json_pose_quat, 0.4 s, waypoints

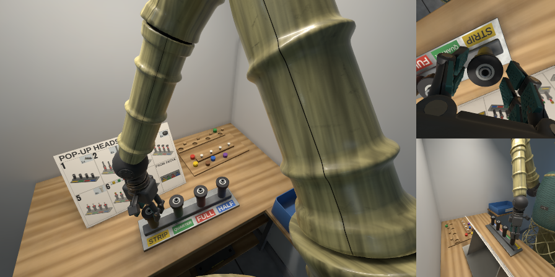R 508 27 139, 0 0 -100, 60 80 0, 62. Base. Camera 130 -33 713, 72 -30 -63, -38 -93 0
{"arm": {"position": [0.508, 0.027, 0.139], "rotation": [0.000, -0.313, -0.950, -0.001], "gripper": 0.062}, "base": [0.000, 0.000, 0.000]}

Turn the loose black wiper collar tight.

{"arm": {"position": [0.509, 0.027, 0.138], "rotation": [0.000, 0.134, -0.991, -0.001]}}
